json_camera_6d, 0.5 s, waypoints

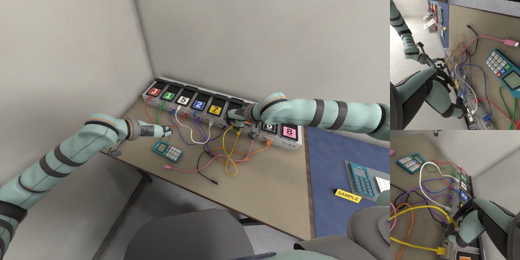R 150 -15 568, 5 52 86, -70 -59 40, 3, tips 16 26 91, 16 46 92, 6 37 53. L -124 -6 514, 7 -18 98, -99 -10 5, 18, tips 14 -18 90, 14 -61 92, 5 -37 63. Base. Head -9 46. Camera 1332, 2 -58 -81
{"right": {"position": [0.150, -0.015, 0.568], "rotation": [-0.709, 0.621, -0.335, -0.703, -0.590, 0.396], "gripper": 0.003, "thumb": [0.016, 0.026, 0.091], "index": [0.016, 0.046, 0.092], "middle": [0.006, 0.037, 0.053]}, "left": {"position": [-0.124, -0.006, 0.514], "rotation": [-0.093, 0.978, 0.186, -0.993, -0.104, 0.047], "gripper": 0.018, "thumb": [0.014, -0.018, 0.090], "index": [0.014, -0.061, 0.092], "middle": [0.005, -0.037, 0.063]}, "base": [0.000, 0.000, 0.000], "head": [-0.149, 0.798]}

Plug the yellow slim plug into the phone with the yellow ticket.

{"right": {"position": [0.023, -0.037, 0.569], "rotation": [-0.470, 0.766, -0.439, -0.883, -0.401, 0.244], "gripper": 0.000, "thumb": [0.015, 0.033, 0.087], "index": [0.017, 0.039, 0.088], "middle": [0.006, 0.038, 0.053]}, "left": {"position": [-0.109, -0.009, 0.518], "rotation": [-0.114, 0.976, 0.186, -0.989, -0.130, 0.076], "gripper": 0.018, "thumb": [0.014, -0.018, 0.090], "index": [0.014, -0.061, 0.091], "middle": [0.005, -0.037, 0.063]}, "base": [0.000, 0.000, 0.001], "head": [-0.149, 0.798]}
